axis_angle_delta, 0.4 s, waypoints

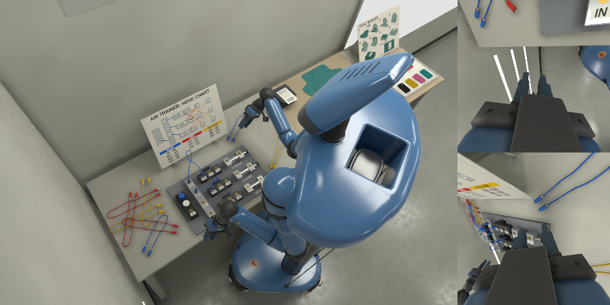R 471 -294 136, 27 49 -83, -23 -80 -55, 33. L 293 324 121, 18 41 -90, -60 -68 -43, 22. Base. Camera 19 703 1586, 25 -47 -85, -85 -52 4

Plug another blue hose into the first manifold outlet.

right position: 1.0 -0.3 -3.4; rotation: 0.33 0.69 -0.65 29.6
left position: 0.0 0.0 0.0
base: 0.0 0.0 0.0
